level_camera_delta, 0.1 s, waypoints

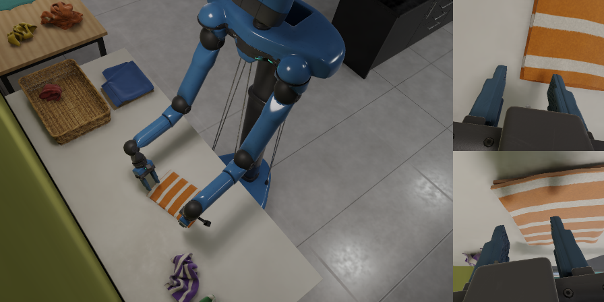R -234 1678 901, 41 81 -41, 60 10 79, 50. L -57 1679 720, -15 97 20, 58 -8 81, 49. Base. Camera 2554, 7 83 55, 100 -8 0

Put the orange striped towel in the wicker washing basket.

R514488514496484517500 L498487502500481498500 B500500500
